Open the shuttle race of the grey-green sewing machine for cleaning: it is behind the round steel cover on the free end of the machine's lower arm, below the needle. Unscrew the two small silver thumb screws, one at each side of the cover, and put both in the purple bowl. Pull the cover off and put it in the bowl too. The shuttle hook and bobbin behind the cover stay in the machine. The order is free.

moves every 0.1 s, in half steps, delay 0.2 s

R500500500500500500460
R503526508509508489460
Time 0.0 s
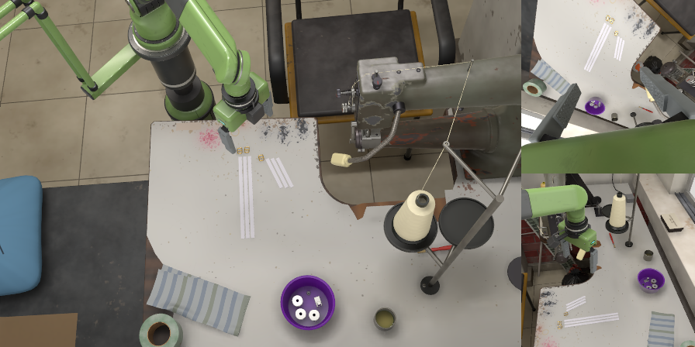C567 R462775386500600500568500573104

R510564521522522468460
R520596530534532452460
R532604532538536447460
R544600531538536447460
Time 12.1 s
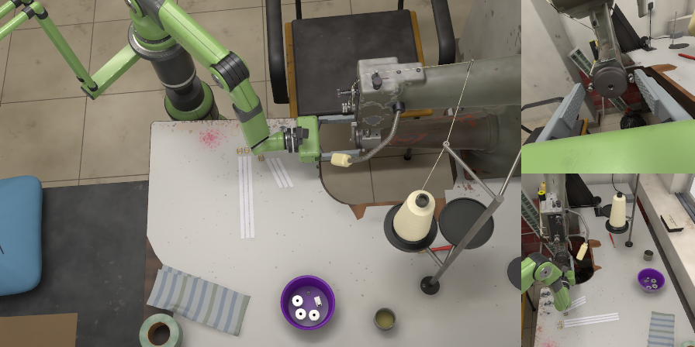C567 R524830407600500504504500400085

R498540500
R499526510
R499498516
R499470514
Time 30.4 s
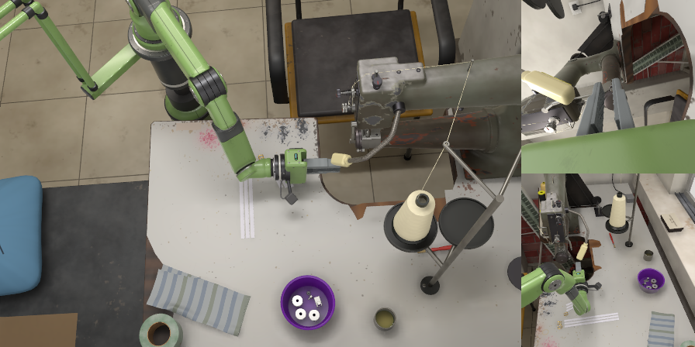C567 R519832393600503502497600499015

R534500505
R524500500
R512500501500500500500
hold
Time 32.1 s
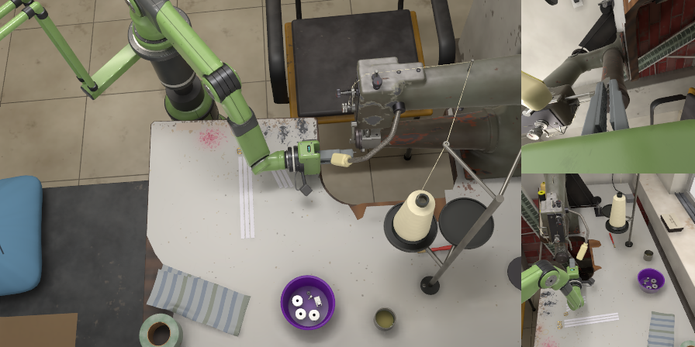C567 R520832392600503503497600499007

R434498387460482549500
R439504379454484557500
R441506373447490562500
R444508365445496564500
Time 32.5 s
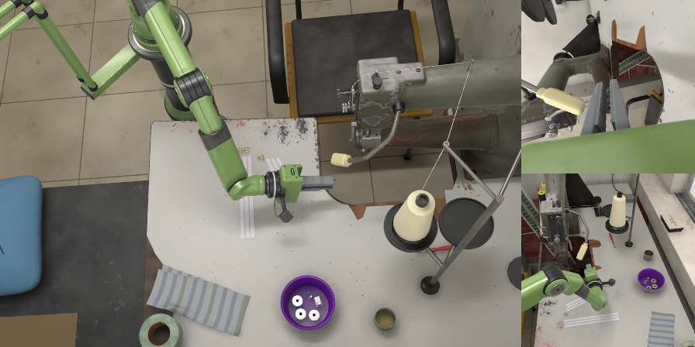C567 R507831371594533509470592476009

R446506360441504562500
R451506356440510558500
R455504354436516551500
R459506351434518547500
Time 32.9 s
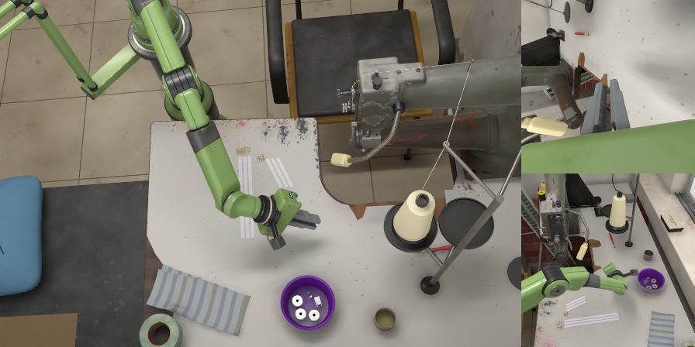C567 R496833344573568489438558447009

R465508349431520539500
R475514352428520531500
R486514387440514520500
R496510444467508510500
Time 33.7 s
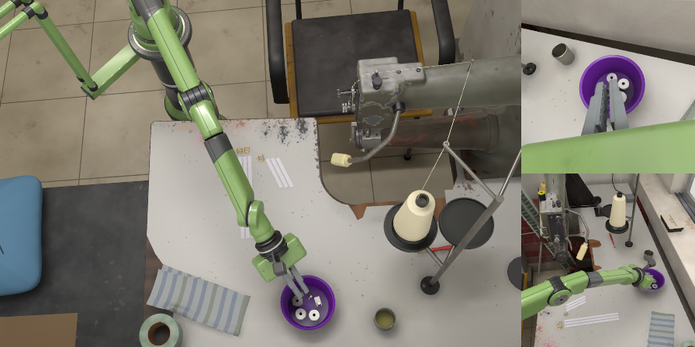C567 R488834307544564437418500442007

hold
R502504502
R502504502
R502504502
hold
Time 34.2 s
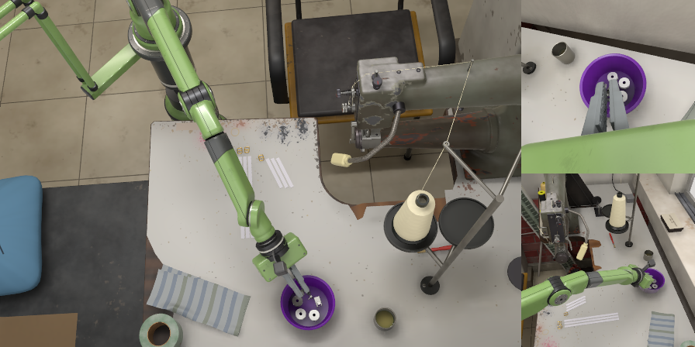C567 R488835308545564438419500442007

hold
R500504500500500498500
R500524496501502490500
R503546490499504482500
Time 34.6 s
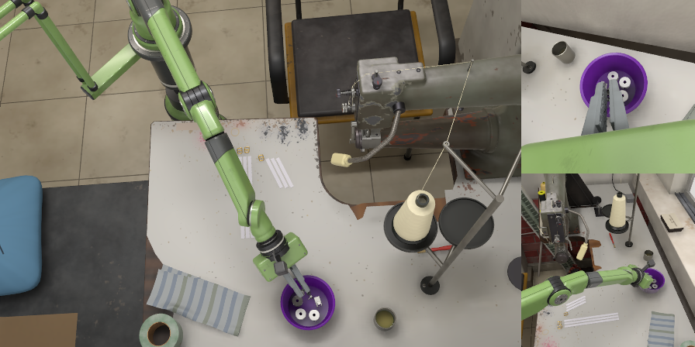C567 R489835308545564438419500442007

R503552490499504482500
R502538494499502488500
R502518498498502494500
R500508498
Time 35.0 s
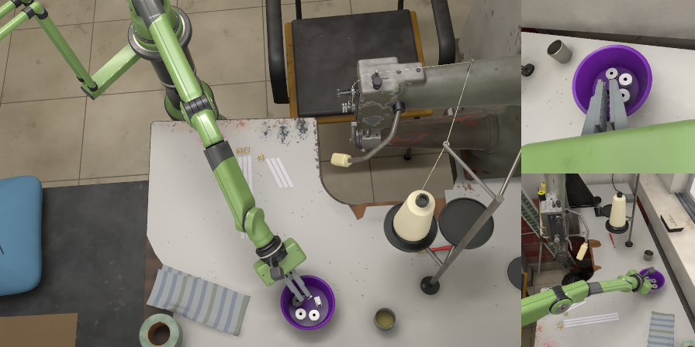C567 R489843307550559437418508444007

R500502500
hold
hold
hold
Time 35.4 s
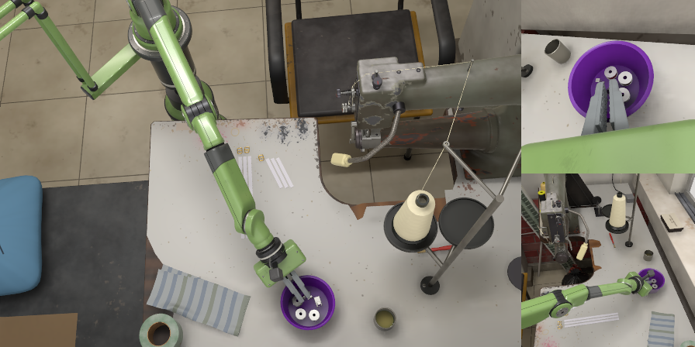C567 R489844307550558436418509444007

hold
hold
R500498498
hold
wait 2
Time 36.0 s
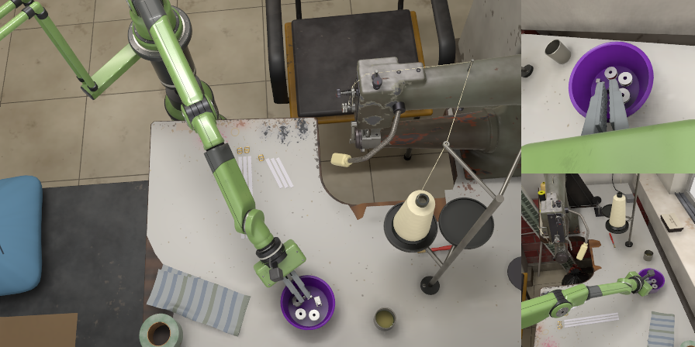C567 R489844306550559436418509444007

R500498500500500500510
R500498500500500500508
hold
hold
R500498500
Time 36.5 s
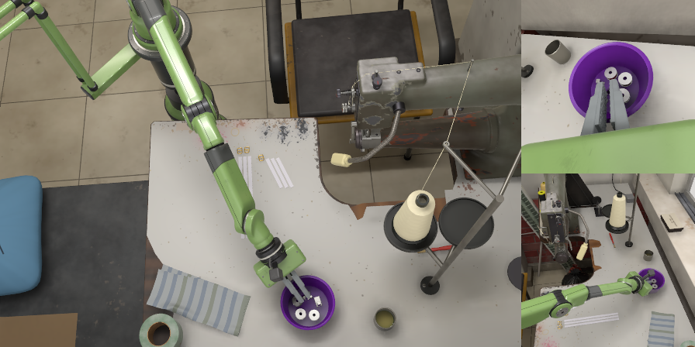C567 R489844306550559436418509444017

R500486500
R500470500
R500456500
R500452500
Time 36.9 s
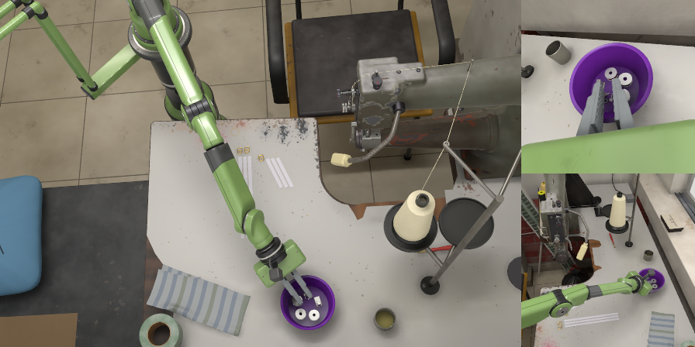C567 R489842306550558436418509444015

R498466500
hold
hold
hold
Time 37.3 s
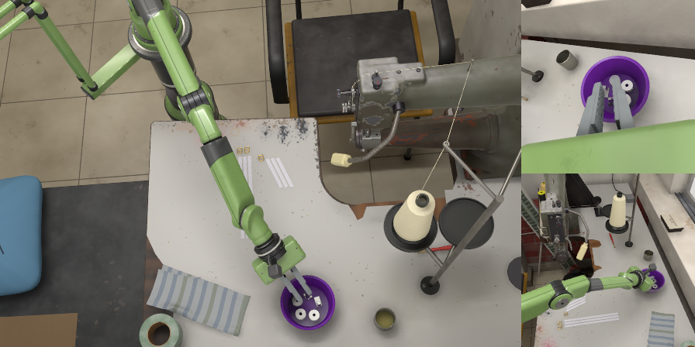C567 R489835306550558436418509444015

R495490538523496490540
R490478577546492477540
R488466609561492466540
R494474636568492455540
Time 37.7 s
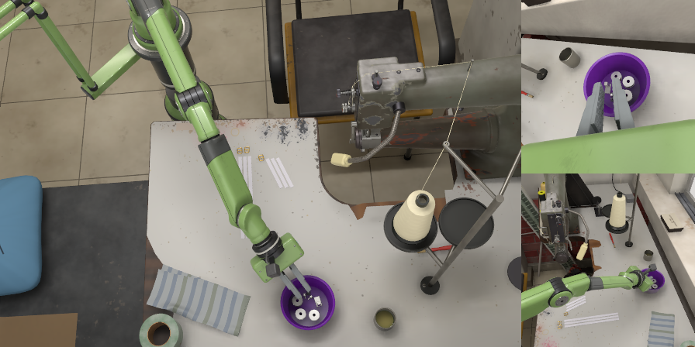C567 R488833312555563445420522444021

R501476652570494443538
R508478661569498433500
R514480658565508429500
R519486652563518431500
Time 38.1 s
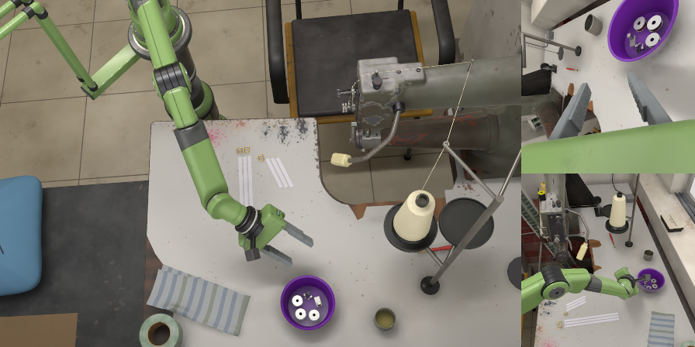C567 R488828340578557475438568462072

R523490646559526434500
R526496640550534444500
R528504634541538455500
R534512629526540470500
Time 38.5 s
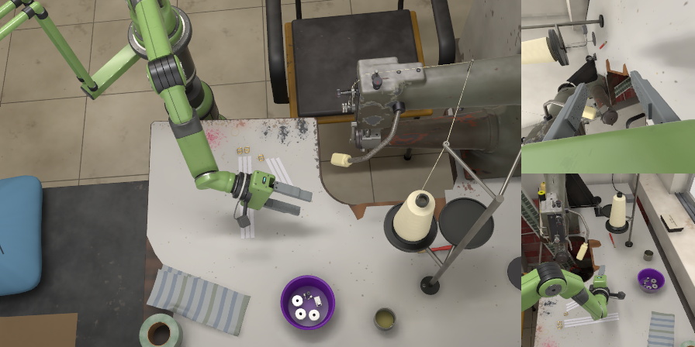C567 R492826368593528477471596502072

R543520624511538481500
R555522616495534490500
R572522604481526491500
R596518585471512484500
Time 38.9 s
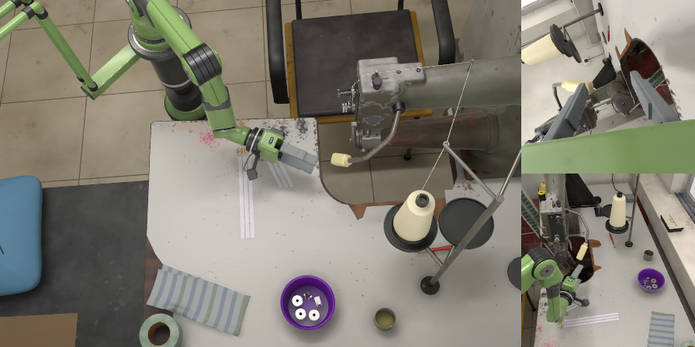C567 R500829392588517456489598516072

R608516564471502480500
R590508535
R563502515494498494500
R544498501
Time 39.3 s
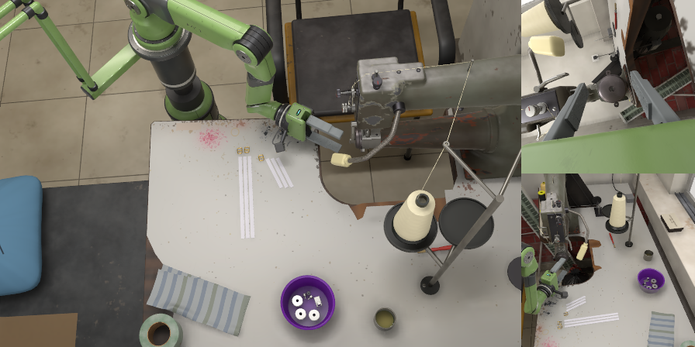C567 R518832405587501450500600500072

R530500500
R516498499
hold
hold
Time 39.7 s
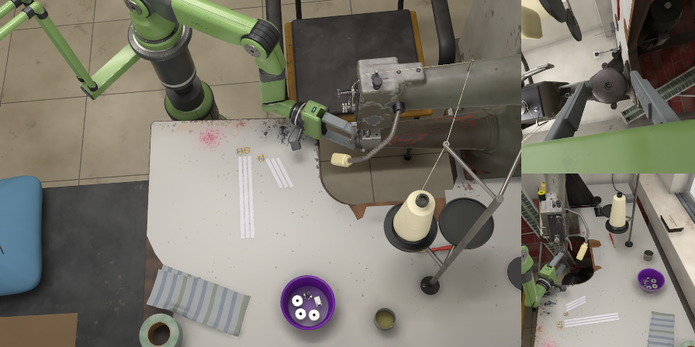C567 R524832405587500451500600500072

hold
R500500500500500500460
R500500500500500500460
R500500500500500500460
R500500500500500500460
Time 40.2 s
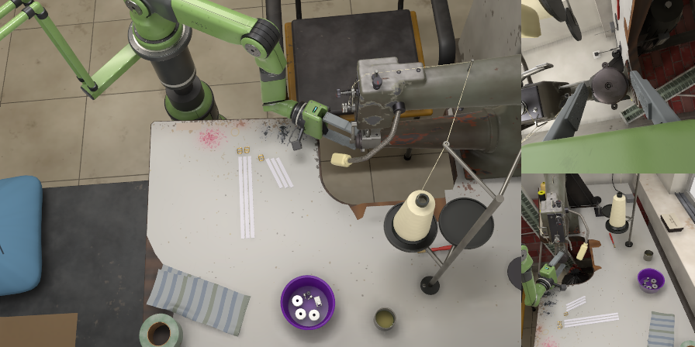C567 R524832405587500451500600500064

R500498500500500500490
R500498500500500500490
R498500500500500500490
R490500499
R482500499
R468500500
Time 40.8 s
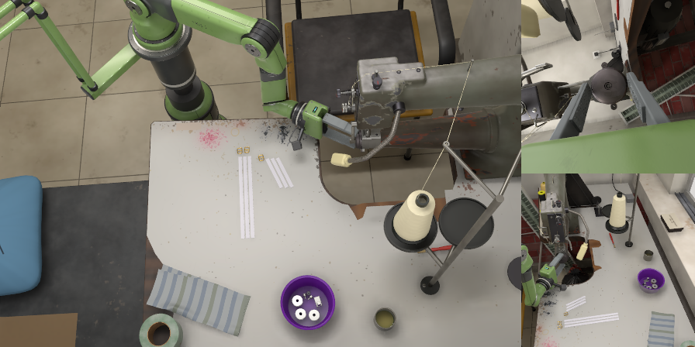C567 R524832405587500451500600500060

R454498495502502502500
R428492477511504511500
R405486455519502517500
R407480433525492516500
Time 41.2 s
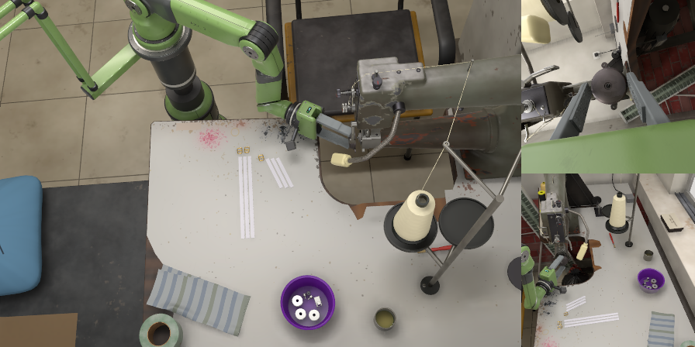C567 R518832404587502450499600501060

R420478416525482510500
R437474403516472507500
R448474394501468510500
R458478391485464517500
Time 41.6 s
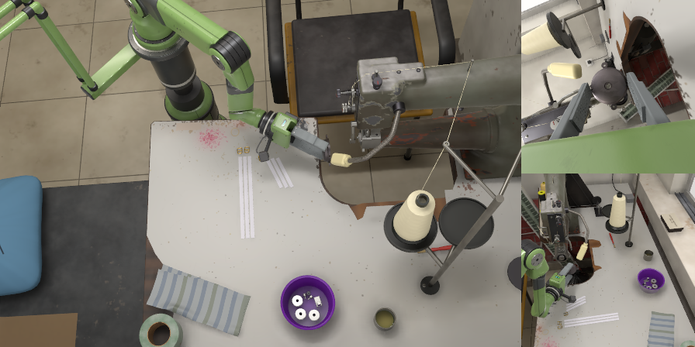C567 R501828391589517458489598516060

R464482387472464524500
R470488385463464535500
R475492382455466545500
R477498374448470554500
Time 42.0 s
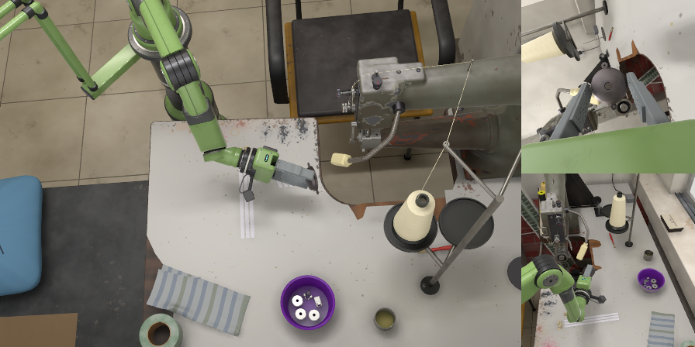C567 R493824370594525477475597501060

R480502370441478560500
R484506364439486564500
R488510361435492563500
R493514357433498559500
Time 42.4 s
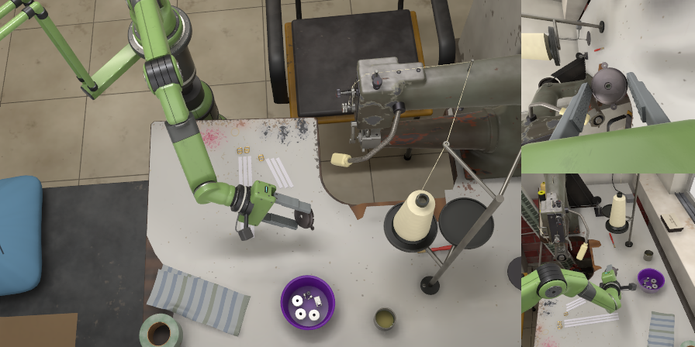C567 R488824346584551481446575463060

R498518361432502553500
R508522372433506543500
R516528387435506537500
R516524425452506523500
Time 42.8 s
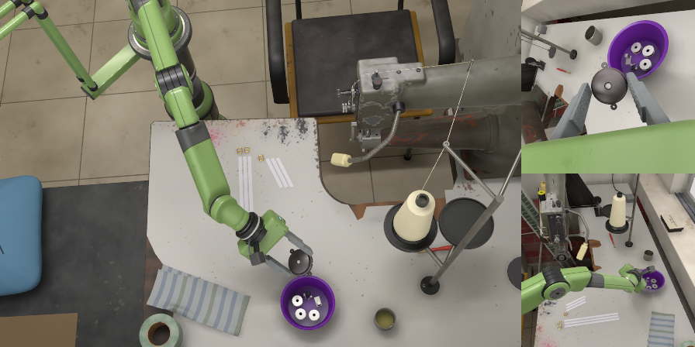C567 R486827318561566456426527439060

R511514465475502510500
R507506492
hold
hold
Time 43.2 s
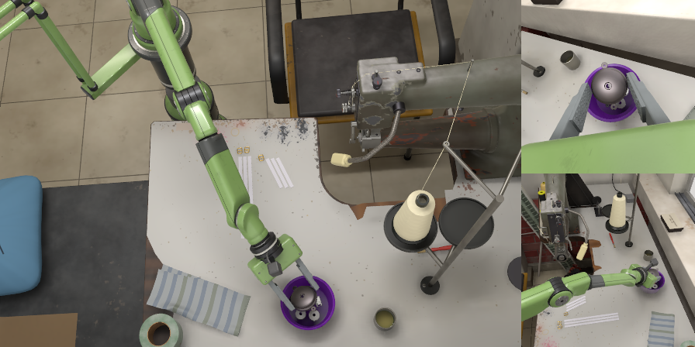C567 R488830305551559437422500438060

R508536505504508496500
R512564505506514494500
R512570505504514494500
R506544500502508496500
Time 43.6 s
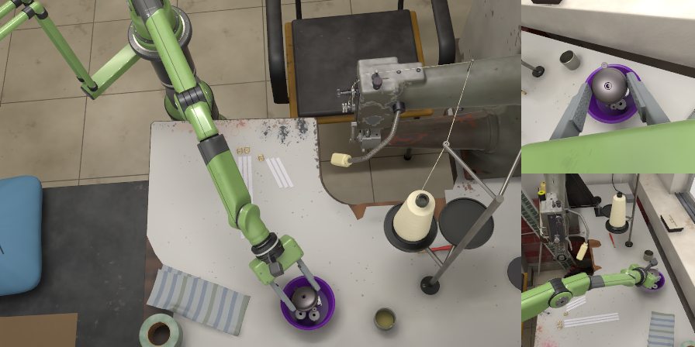C567 R489834306550559436420502440060

R502522500
hold
hold
hold
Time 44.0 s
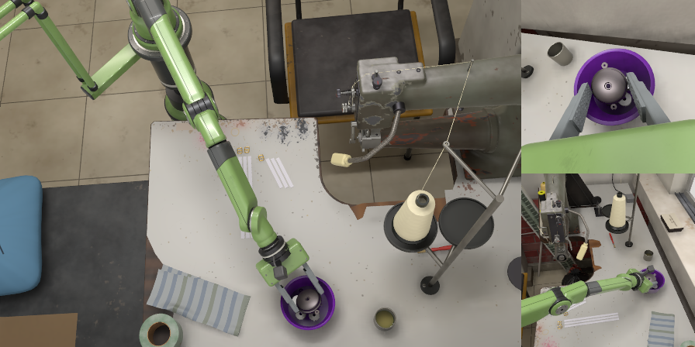C567 R490841306548559435417505444060

R500500500500500500510
R500500500500500500506
hold
hold
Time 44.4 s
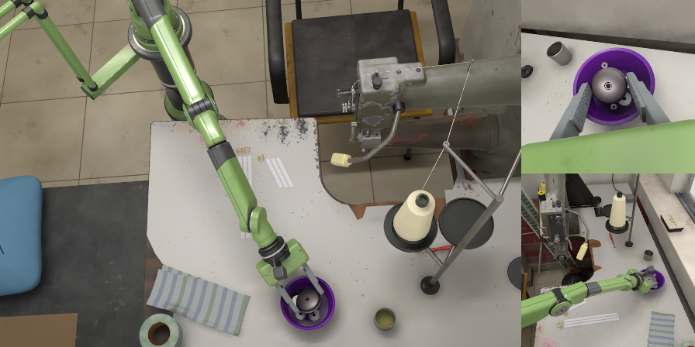C567 R490842306548559435417505444067

R500498500
R500486500
R500468502
R495436510504500502500
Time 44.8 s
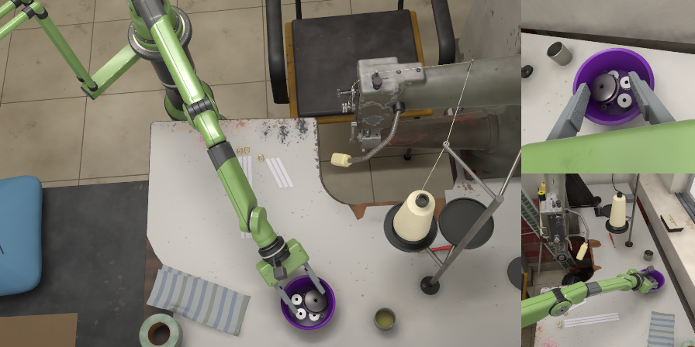C567 R490841306548559435417505444066

R488408523512500505500
R476400546518500507500
R463410569521500512500
R460424575521500512500
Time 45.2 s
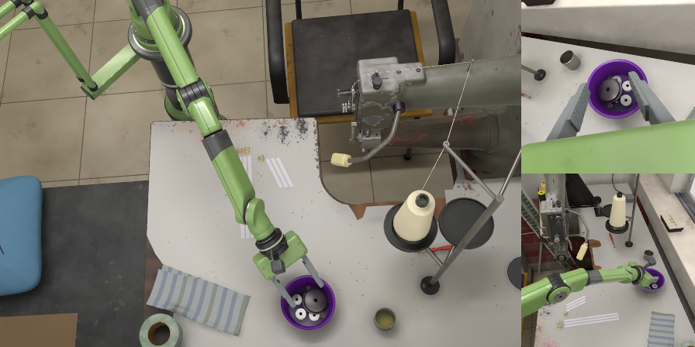C567 R488826310546564439417506444066

R472452552
R486484523
hold
hold
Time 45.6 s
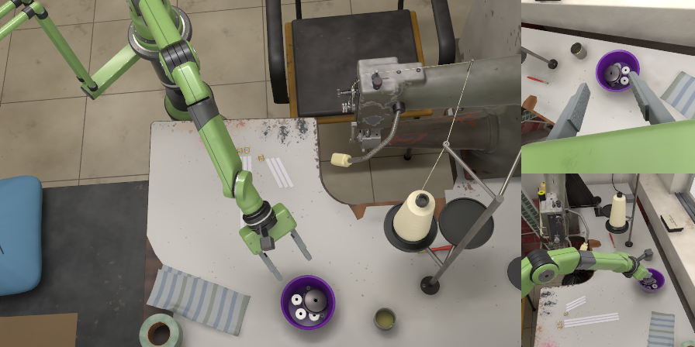C567 R483815320543572445417507445066

R500500500
hold
hold
hold
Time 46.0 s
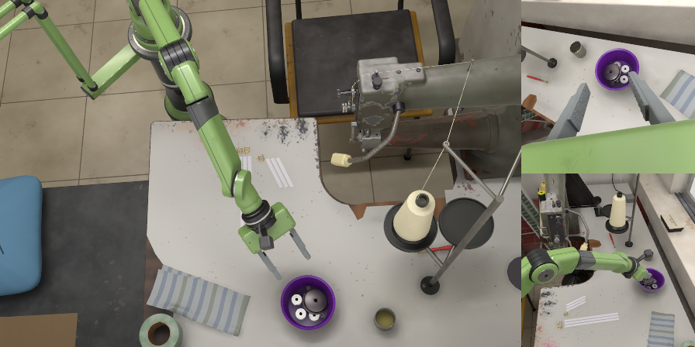C567 R482815320543572445417507445066

hold
hold
hold
hold
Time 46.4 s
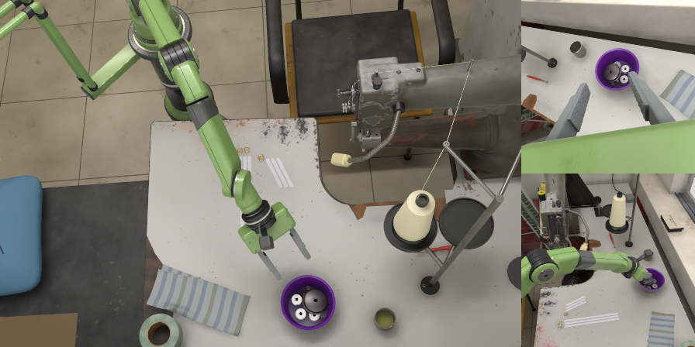C567 R482815320543572445417507445066

done
